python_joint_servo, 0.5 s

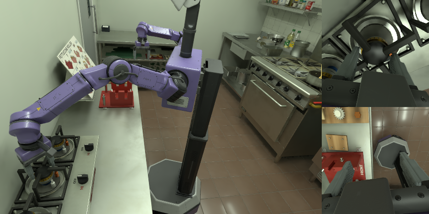R joints 155 84 42 124 60 125 -125, 386 -350 247, 0 0 -100, -87 -50 0, 94. L joints 128 32 -35 58 33 -75 -54, 477 651 144, 0 0 -100, -42 -91 0, 62. Torso joints 793. Base. Camera 8 1049 771, 11 -83 -55, -98 -19 9
right.servo_j([2.699, 1.461, 0.740, 2.159, 1.055, 2.184, -2.187])
right.gripper.move(0.094)
left.servo_j([2.228, 0.558, -0.611, 1.021, 0.584, -1.315, -0.950])
left.gripper.move(0.062)
torso.move(0.793)
base.move(0.000, 0.000, 0.000)

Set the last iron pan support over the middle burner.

right.servo_j([2.701, 1.466, 0.740, 2.160, 1.050, 2.189, -2.191])
left.servo_j([2.360, 0.504, -0.665, 1.112, 0.566, -1.352, -0.930])
